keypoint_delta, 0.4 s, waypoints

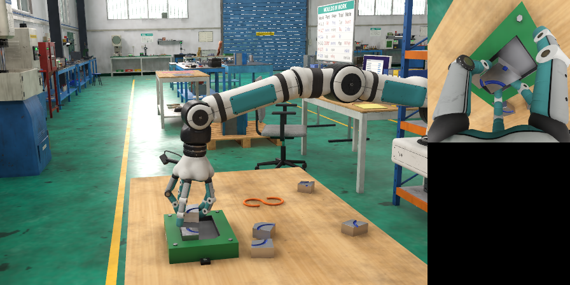R -68 429 1154, -9 100 1, 99 9 6, 48, tips 0 -33 146, 89 -29 145, 19 25 145, -19 24 146, -90 -29 145. Base. Camera 520, 0 21 98, 100 2 0

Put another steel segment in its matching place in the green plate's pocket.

R498502498515502501484499500t500518492i501500500m502487496r499487496l500500500 B500500500
